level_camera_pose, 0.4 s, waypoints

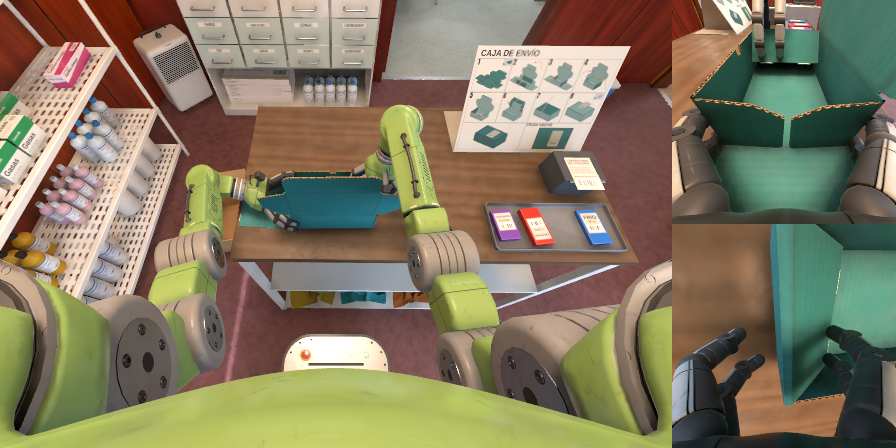R 105 694 466, -15 99 0, -99 -15 0, 89, tips 18 -50 147, 18 55 146, -18 56 146, -18 -32 147. L -112 710 437, 93 37 0, 0 0 -100, 126, tips 18 85 139, 18 -81 141, -18 -79 142, -18 84 139. Base. Head 0 63. Camera 737, 0 89 45, 100 0 0
R526674366485599500401485500089t500500500i500500500m500500500r500500500 L472677359593537500500500400126t500500500i500500500m500500500r500500500 B500500500 E500500

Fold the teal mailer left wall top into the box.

R526674366488599500401488499087i500498500m500499500r500509500 L472677359593536499500500400126t500479507i500536508m500536508r500462510
